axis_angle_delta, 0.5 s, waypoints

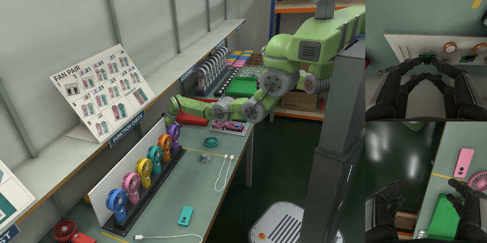R 488 -431 118, 0 0 -100, 81 59 0, 90, tips 19 -53 147, 18 54 146, -18 53 146, -18 -53 147. L 760 274 43, 51 14 -85, -26 96 -1, 17, tips 18 17 147, 18 -16 147, -18 -6 146, -18 6 146. Base. Camera -360 1070 913, 65 -56 -51, -69 -71 -10

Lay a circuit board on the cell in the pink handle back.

right position: 0.0 0.0 0.0; gripper: 9.1; thumb: 0.0 -0.1 0.0; index: 0.0 0.0 0.0; middle: 0.0 0.0 0.0; ring: 0.0 0.0 0.0
left position: -6.0 -6.9 3.3; rotation: 0.04 -0.09 1.00 1.0; gripper: 0.2; thumb: 0.0 -0.8 -0.3; index: 0.0 1.1 -0.4; middle: 0.0 0.7 -0.3; ring: 0.0 -0.8 -0.4
base: 0.0 0.0 0.0
